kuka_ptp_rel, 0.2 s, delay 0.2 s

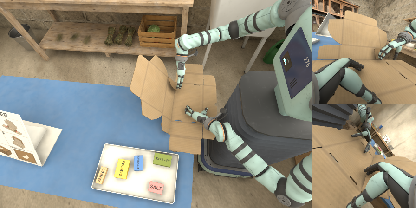R joints 27 36 -26 89 101 -86 -42, 441 -170 827, 8 5 -100, 1 100 5, 81, tips 12 -11 103, 18 89 104, 4 89 105. L joints 1 25 -43 110 21 -30 77, 340 -4 819, 3 -83 -56, -100 -3 -1, 81, tips 13 11 103, 17 -88 105, 4 -90 105. Torso joints 300. Base. Camera 440 425 1616, 13 -47 -87, -99 -14 -7

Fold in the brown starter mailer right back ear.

R: PTP_REL {A1 -3.34, A2 4.27, A3 1.31, A4 4.76, A5 3.19, A6 -1.02, A7 1.19}
L: PTP_REL {A1 2.64, A2 1.50, A3 -1.08, A4 4.27, A5 0.66, A6 -9.25, A7 -0.62}
